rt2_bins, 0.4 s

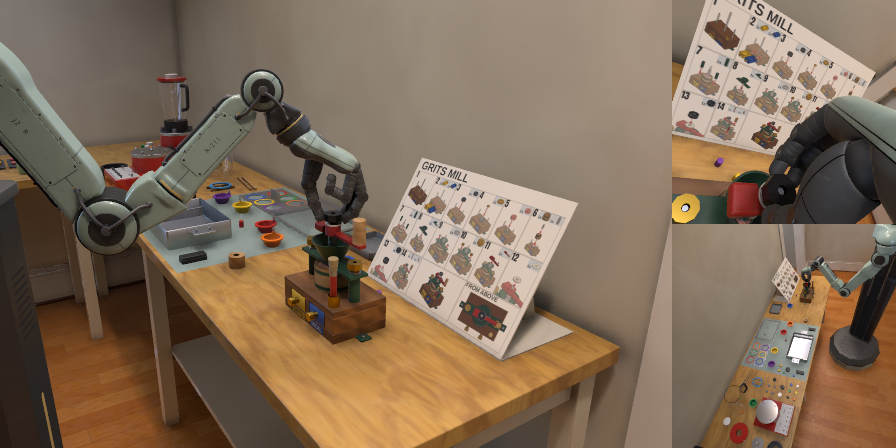R 153 -586 999, 0 0 -100, -6 -100 0, 27, tips 18 31 148, 31 77 149, 8 78 150, -13 52 67. Base. Camera -849 -451 1327, 94 -13 -33, -14 -99 0

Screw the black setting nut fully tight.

0 128 128 129 129 128 133 188 127 122 129 129 132 129 128 133 129 128 128 128 128 128 128
